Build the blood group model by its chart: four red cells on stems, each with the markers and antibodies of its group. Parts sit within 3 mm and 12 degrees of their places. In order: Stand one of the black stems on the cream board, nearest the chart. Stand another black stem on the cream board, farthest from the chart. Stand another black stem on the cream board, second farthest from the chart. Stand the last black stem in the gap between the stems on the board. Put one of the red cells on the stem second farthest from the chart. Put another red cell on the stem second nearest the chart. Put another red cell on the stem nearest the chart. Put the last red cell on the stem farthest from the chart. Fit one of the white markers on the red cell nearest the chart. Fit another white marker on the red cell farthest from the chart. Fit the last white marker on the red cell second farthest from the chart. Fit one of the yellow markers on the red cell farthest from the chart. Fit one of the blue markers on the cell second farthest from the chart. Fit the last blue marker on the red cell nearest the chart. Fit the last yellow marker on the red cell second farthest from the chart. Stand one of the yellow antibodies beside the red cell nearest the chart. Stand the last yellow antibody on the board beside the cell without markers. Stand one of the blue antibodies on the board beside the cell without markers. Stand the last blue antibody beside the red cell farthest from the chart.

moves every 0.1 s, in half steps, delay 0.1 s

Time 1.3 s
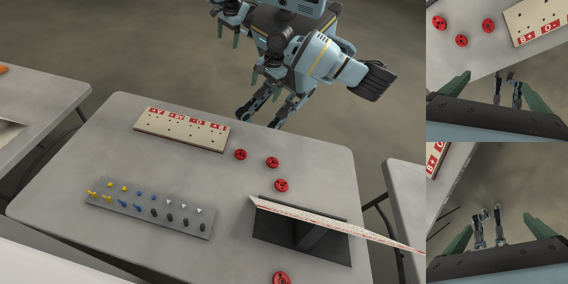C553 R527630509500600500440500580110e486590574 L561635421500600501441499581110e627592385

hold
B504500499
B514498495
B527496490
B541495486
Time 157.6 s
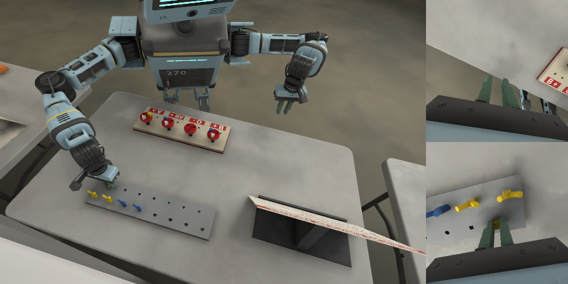C553 R414691342501600499403501525013e367627404 L584656415500600500400500503021e622613480

R514458522
R528456541
R544454565
R556452584
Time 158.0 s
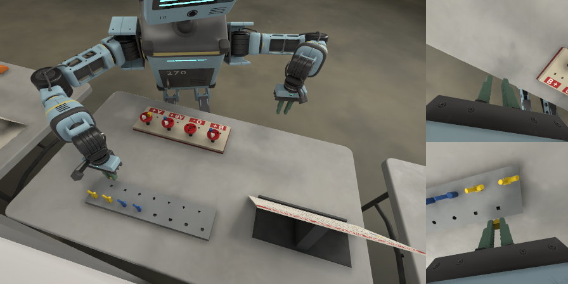C553 R418683348501600499403501525013e365624405 L584656415500600500400500503021e622613480

R564452593
R563456595
R565456596e506476496
R567458596e514472490
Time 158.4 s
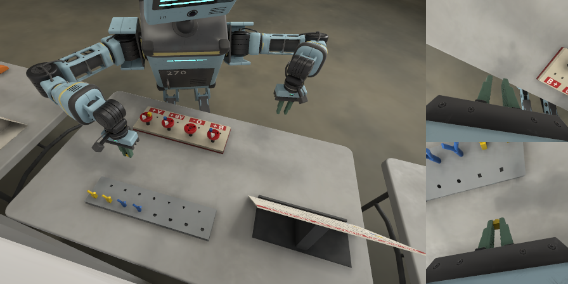C553 R431673369501600499403501525013e362621407 L584656415500600500400500503021e622613480

R566458598502502501500
R568458599
R568466601
R569476601
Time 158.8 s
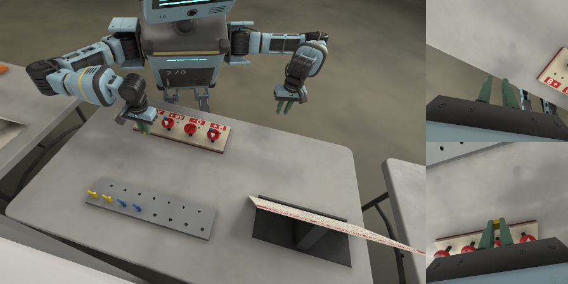C553 R445664390500600499404501526013e367615404 L584656415500600500400500503021e622612480

R571494602e563482464
R568514599e573488463
R558538585
R544552563503502499500
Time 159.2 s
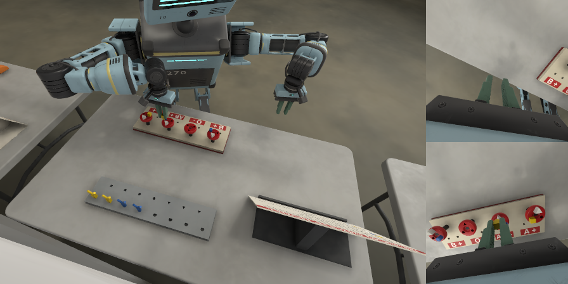C553 R461666414500600499404500526013e385613394 L584656415500600500400500503021e622613480

R524550535
R508536513501500498500
R501518503
hold
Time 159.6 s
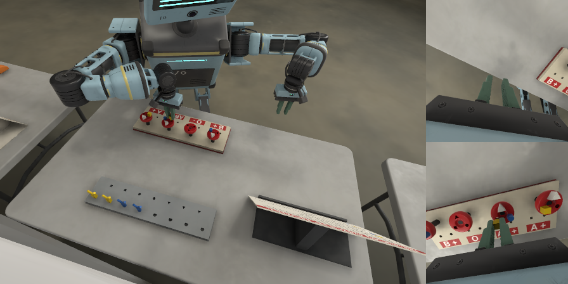C553 R464674419501600500404500527013e390617393 L584656415500600500400500503021e622613480

hold
R500502500
hold
R501504503
R501508503
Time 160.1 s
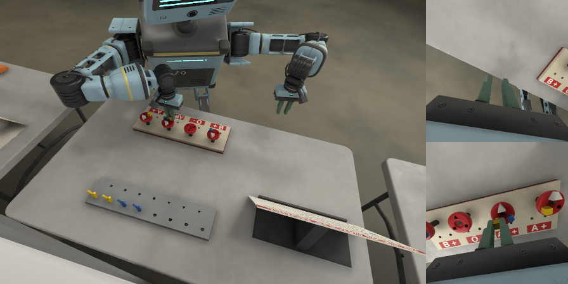C553 R464674419501600500404501527013e390618393 L584656415500600500400500503021e622613480

R500512500
R500512500
R500512500
R500512500
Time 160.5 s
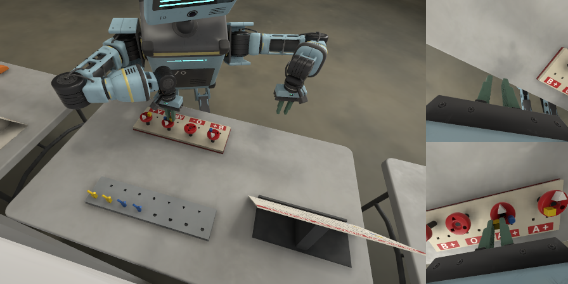C553 R464677419501600500404501527013e390619392 L584656415500600500400500503021e622613480

R500510500
R500506500
R500504500
hold
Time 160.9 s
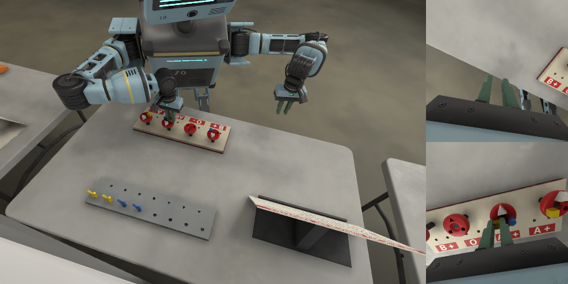C553 R464678419501600500404501527013e390621392 L584656415500600500400500503021e622613480

hold
R500500500
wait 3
R500500500500500500510
R500500500500500500507
hold
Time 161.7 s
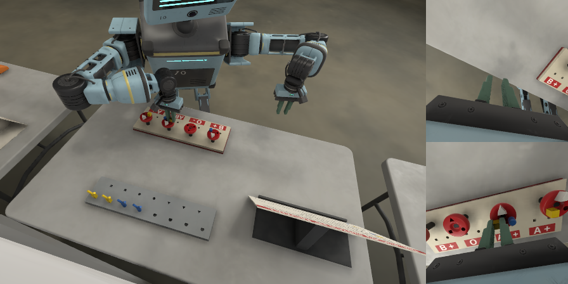C553 R464678419501600500404501527015e390621392 L584656415500600500400500503021e622613480

hold
R500498500
R500484500
R497470495500502500505
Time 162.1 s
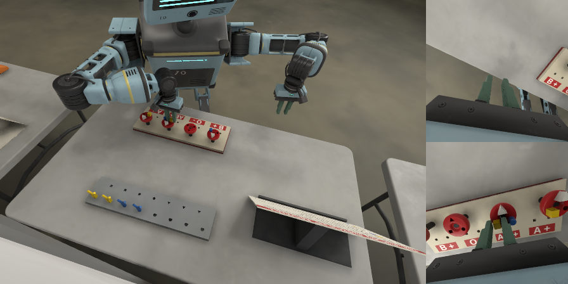C553 R464677419501600500404501527020e390620392 L584656415500600500400500503021e622613480

R487464477500508500500
R474464451502516501500
R458464423502534501500
R448470403500550500500
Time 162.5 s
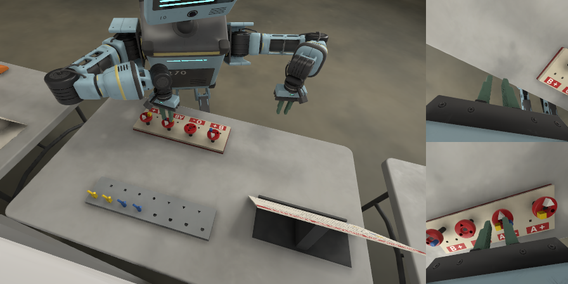C553 R460670411500600501407500536025e385617394 L584656415500600500400500503021e622613480

R442474390500558500500e439484532
R439478387500558500500
R439484385500558500500
R439494385500558500500
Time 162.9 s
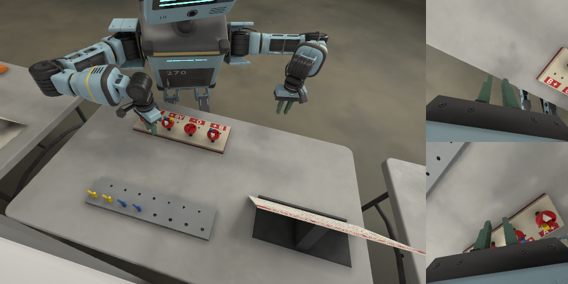C553 R448664387501600501430500572025e372614401 L584656415500600500400500503021e622613480

R443508388497558501500
R443520388497558501500
R444528390499558502500
R445530389499558502500e516508489
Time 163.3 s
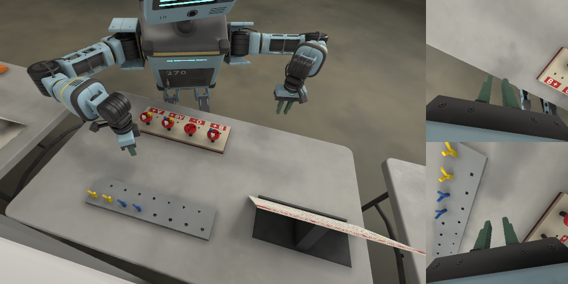C553 R435666362501600501468500595025e368616403 L584656415500600500400500503021e622613480

R446534389498558499500e522506486
R446534391498556499500
R448538398497550501500
R457538409497540501500
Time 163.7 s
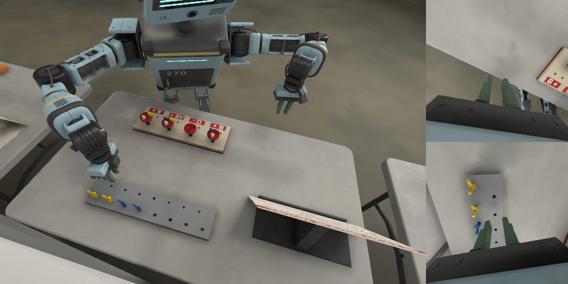C553 R423673338502600500511499599025e373618400 L584656415500600500400500503021e622613480

R472534440497522501500
R487530468499508502500
R498518487
hold
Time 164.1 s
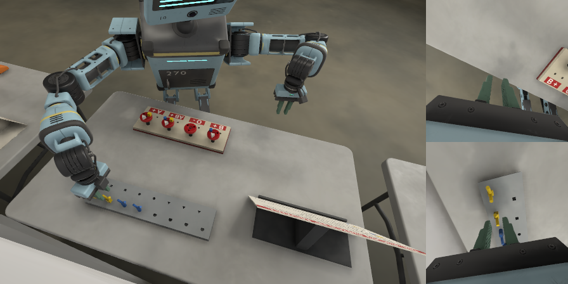C553 R417680327501600500525500597025e381622396 L584656415500600500400500503021e622613480

hold
hold
R499522502
R499542502
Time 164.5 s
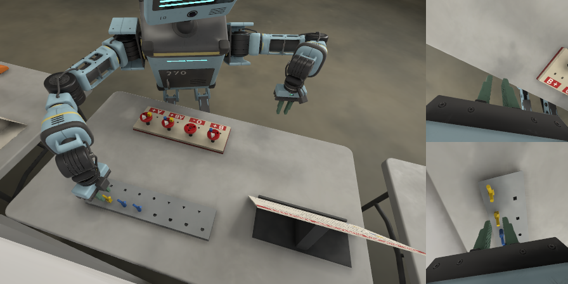C553 R418682326501600500525500597025e381623396 L584656415500600500400500503021e622613480

R498554499
R500550500499500502500
R502534501
R502514501500500500475
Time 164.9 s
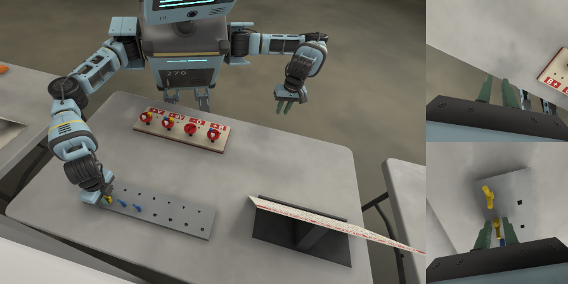C553 R417692327500600500525500597025e382627396 L584656415500600500400500503021e622613480

hold
hold
hold
R500496500
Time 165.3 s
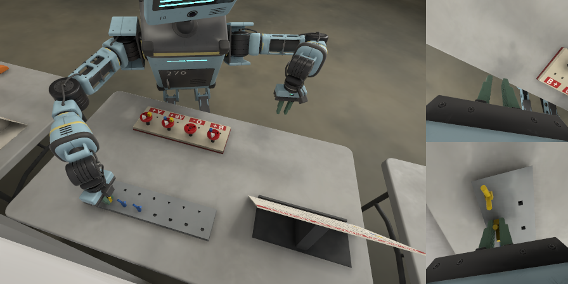C553 R417692327500600500525500597011e382628396 L584656415500600500400500503021e622613480

R500482500
R503466503
R520460517
R540466537
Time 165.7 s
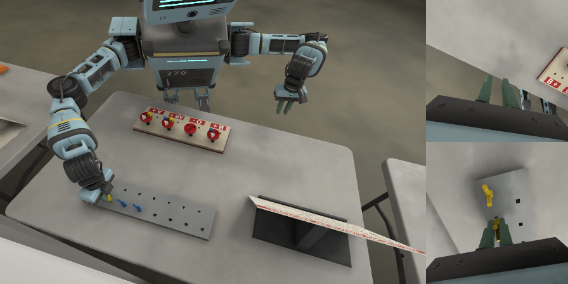C553 R418687327500600499525501597011e381626396 L584656415500600500400500503021e622613480

R564468555
R580468569
R587468575e500480500
R590470579e510480495
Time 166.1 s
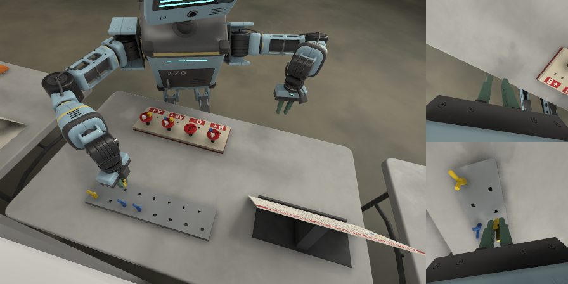C553 R433680340500600499525501597011e379623397 L584656415500600500400500503021e622613480

R589472580e515484494
R589474580
R590474579500502500500
R592474579
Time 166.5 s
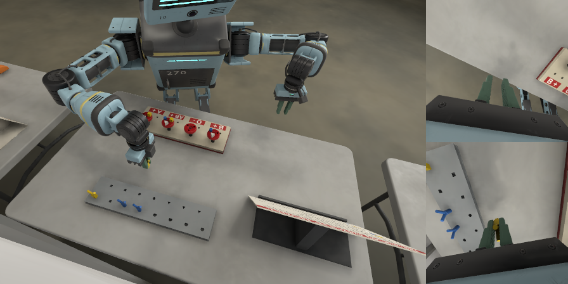C553 R452674358500600500525500597011e382619395 L584656415500600500400500503021e622613480

R592474577
R592474579
R590476579e566482484
R592476579501500498500e574476487
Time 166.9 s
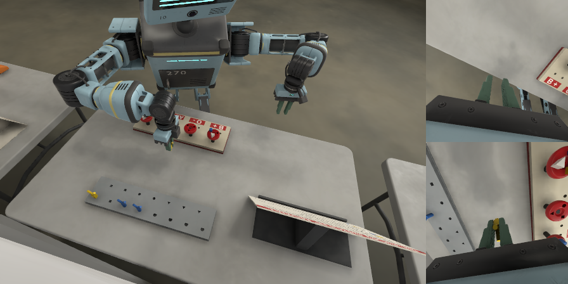C553 R474668378500600499526501597011e397615391 L584656415500600500400500503021e622613480

R594478578
R595482576
R595484574
R596488572
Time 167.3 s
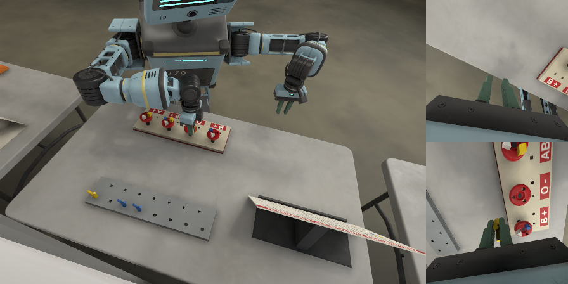C553 R492664393500600500526500597011e411612389 L584656415500600500400500503021e622613480

R598500573
R595514570501502498500
R587542563
R571568551
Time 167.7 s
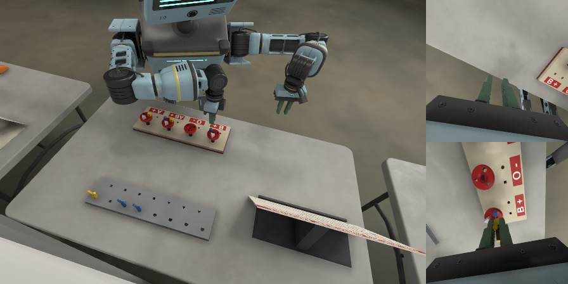C553 R513665409500600500527500596011e433611392 L584656415500600500400500503021e622613480

R548584533
R524586516
R508568507
R502542501
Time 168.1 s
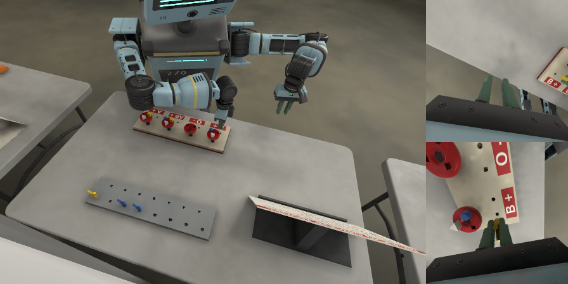C553 R521683415501600500527500596011e446620395 L584656415500600500400500503021e622613480

R500520500500500500500
hold
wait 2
R498500499
R498504499499498502500
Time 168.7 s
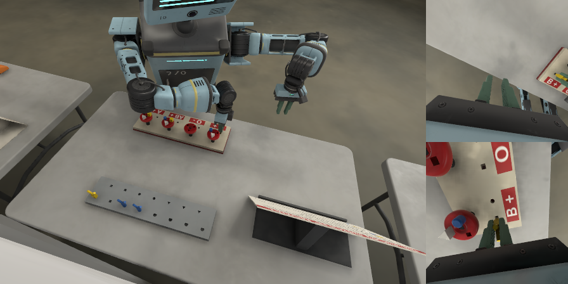C553 R521687415501600500527500596011e446623395 L584656415500600500400500503021e622613480

R498508499
R499510502
R499510502
R500512500
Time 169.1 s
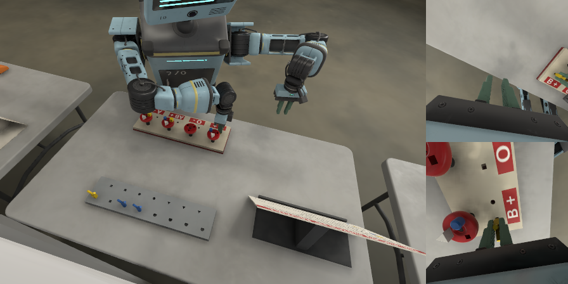C553 R521688415500600500526500596011e446624395 L584656415500600500400500503021e622613480

R500512500
R500512500
R500512500
R500508500
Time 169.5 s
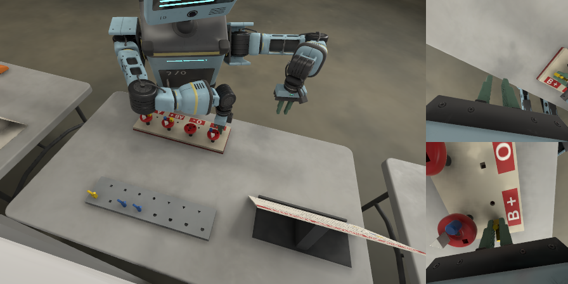C553 R521691415500600500526500596011e446625395 L584656415500600500400500503021e622613480

R500504500
hold
hold
R500500500
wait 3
R500500500500500500510
R500500500500500500509
hold
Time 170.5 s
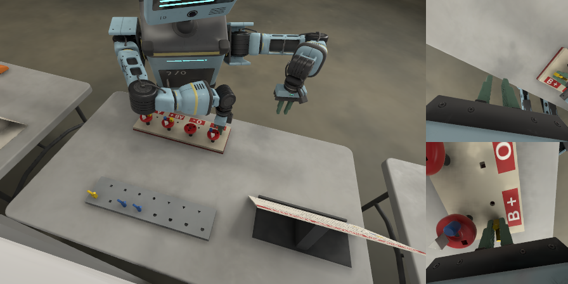C553 R521691415500600500526500596019e446626395 L584656415500600500400500503021e622613480

hold
R500496500
R500488500
R500472500
R500450500
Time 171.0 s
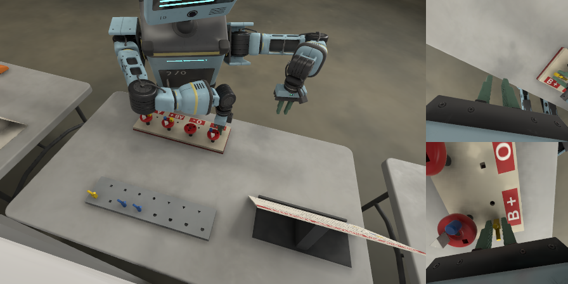C553 R521690415500600500526500596020e446625395 L584656415500600500400500503021e622613480

R493432496500500500505
R477422482
R451428465
R423444447
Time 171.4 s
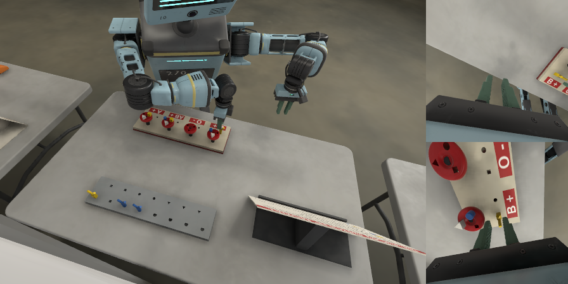C553 R518674413500600500526500596025e440616393 L584656415500600500400500503021e622613480

R404462434
R395476429
R394488426
R394494426
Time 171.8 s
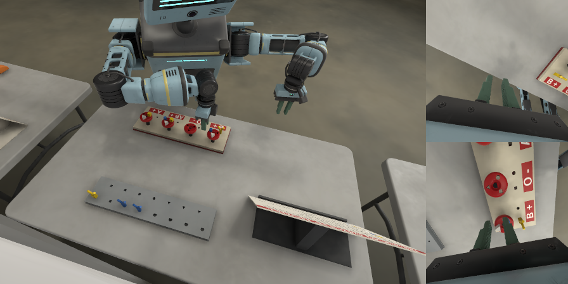C553 R497667398500600500526500596025e416614389 L584656415500600500400500503021e622613480

R394498426
R392500426e401498513
R394502426500498500500
R396508427
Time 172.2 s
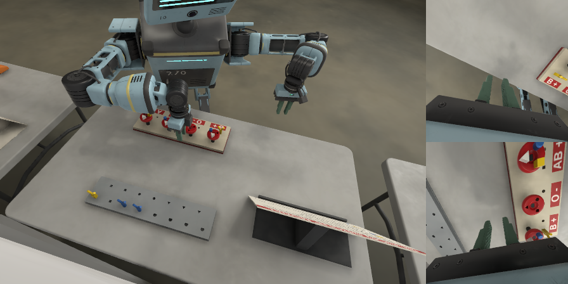C553 R476666384500600500526500596025e399614391 L584656415500600500400500503021e622613480

R394514426
R396514425
R396514425
R396516427
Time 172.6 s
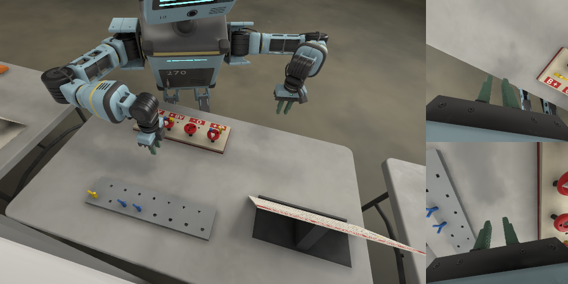C553 R451669365501600500525500597025e378617397 L584656415500600500400500503021e622613480

R394516426e454502525
R396516427
R396516427
R396518427
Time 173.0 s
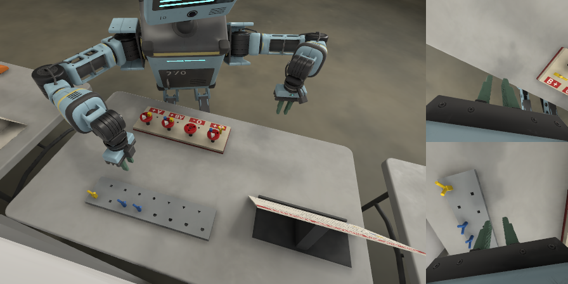C553 R431672351501600500525500597025e371618401 L584656415500600500400500503021e622613480

R401520429500500500500
R408522435
R427524448
R456524466499500502500
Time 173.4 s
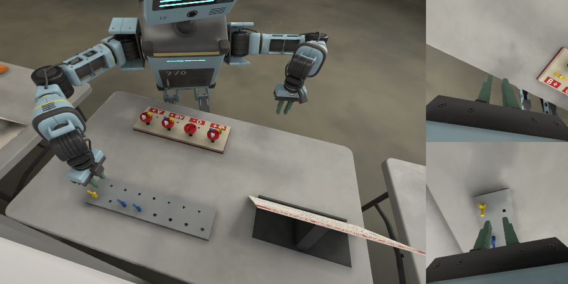C553 R409676335501600500525500597025e369621402 L584656415500600500400500503021e622613480

R480520485
R494510494
hold
hold
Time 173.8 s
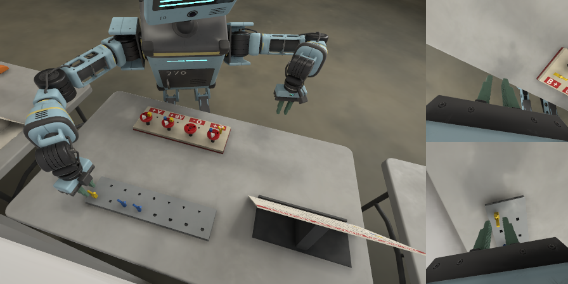C553 R403680330500600500525500597025e370623401 L584656415500600500400500503021e622613480

hold
R502500501
R502508501
R500526500
R500544500
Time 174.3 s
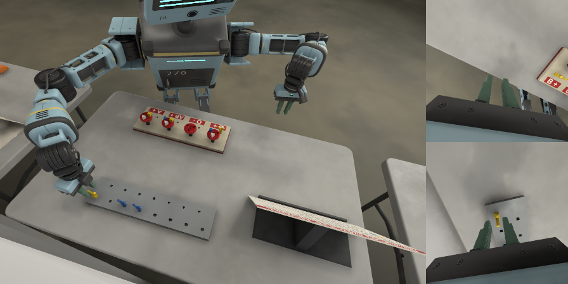C553 R403681330500600500525500597025e370623401 L584656415500600500400500503021e622613480

R500552500
R500546500
R500528500
R500510500500500500475
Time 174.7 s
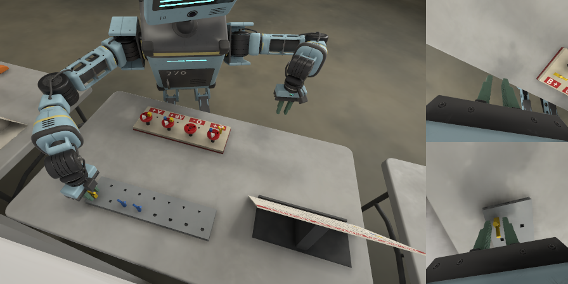C553 R403691330500600500525500597025e371627401 L584656415500600500400500503021e622613480

hold
hold
hold
R500492500
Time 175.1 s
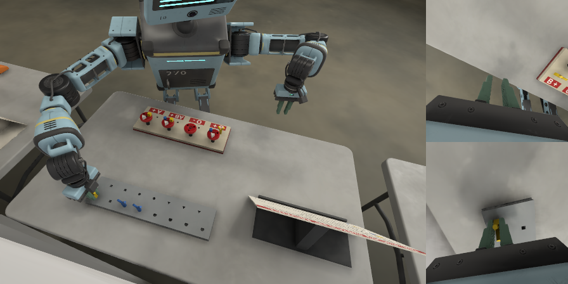C553 R403692330500600500525500597011e371628401 L584656415500600500400500503021e622613480

R500476500
R508464507
R525464525e484476509
R548466546
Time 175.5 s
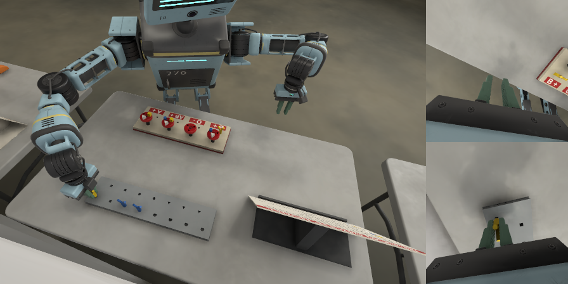C553 R404688331500600500526500597011e371626401 L584656415500600500400500503021e622613480

R566468567
R581470580
R585472586
R587474586
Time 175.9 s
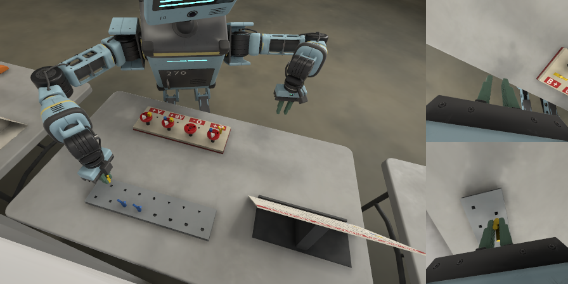C553 R417681345500600499525501597011e366622404 L584656415500600500400500503021e622613480

R589474587
R587474586e519484487
R588476589500502500500
R588476589
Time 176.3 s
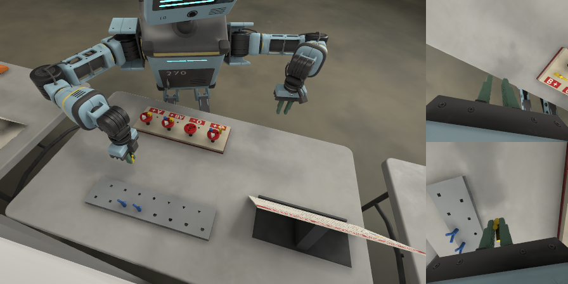C553 R436675364500600500525500597011e368620403 L584656415500600500400500503021e622613480

R589476587
R589478587
R589478587501500498500e567482470
R589480587e575480470
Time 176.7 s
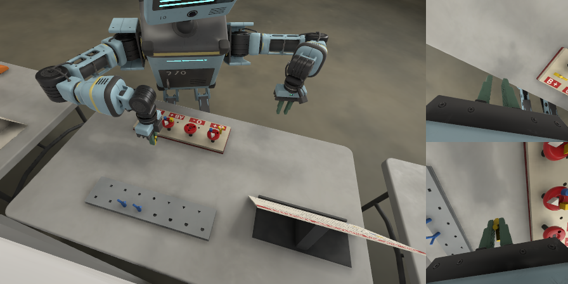C553 R455670383500600500526500596011e378617397 L584656415500600500400500503021e622613480

R591486587e584482471
R592492586
R590498583
R590510583
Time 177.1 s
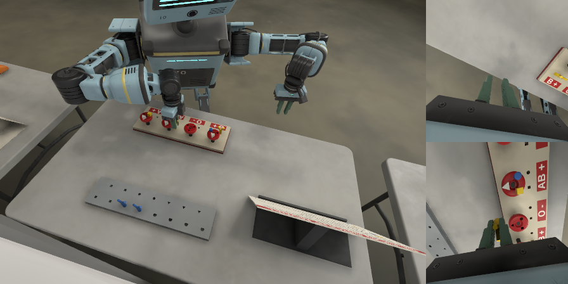C553 R474667402500600500527500596011e397613391 L584656415500600500400500503021e622613480

R585532579
R573556567
R547576541501502498500
R526578523
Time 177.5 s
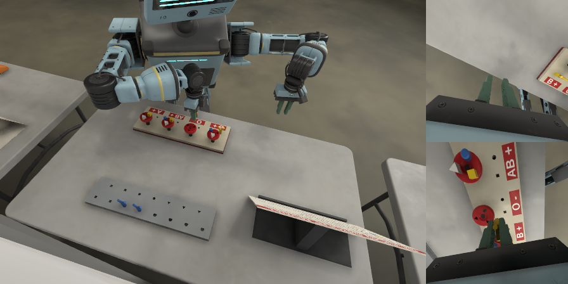C553 R492673419500600500527500596011e420616389 L584656415500600500400500503021e622613480

R508560509e512530502
R502534501
R501514498
hold
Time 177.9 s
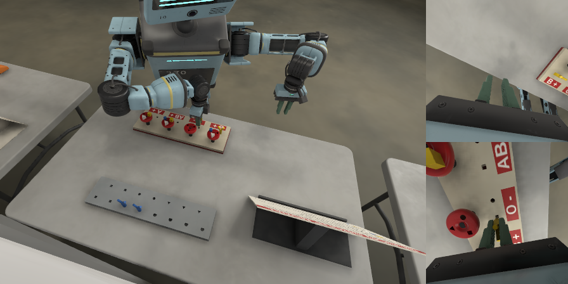C553 R495687423501600500527499596011e424624389 L584656415500600500400500503021e622613480

R498500499
hold
hold
R497504501
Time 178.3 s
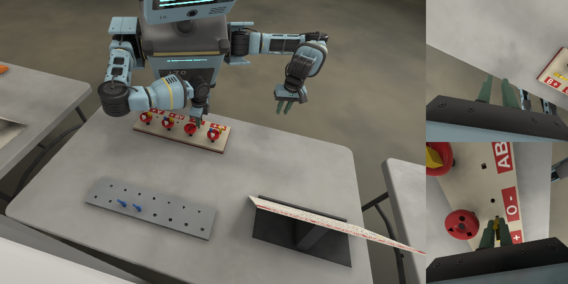C553 R495687423501600500527500596011e424624389 L584656415500600500400500503021e622613480

R497508501
R497510501
R499510502
R499512502
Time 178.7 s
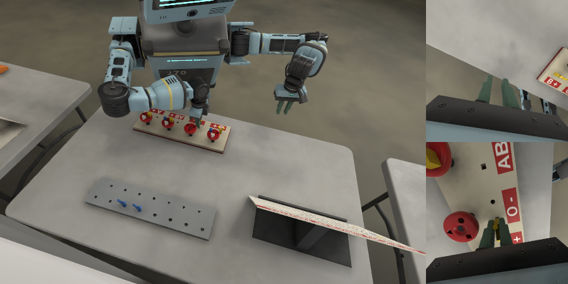C553 R495688423501600500527500596011e424624389 L584656415500600500400500503021e622613480

R500512500
R500512500
R500512500
R500508500
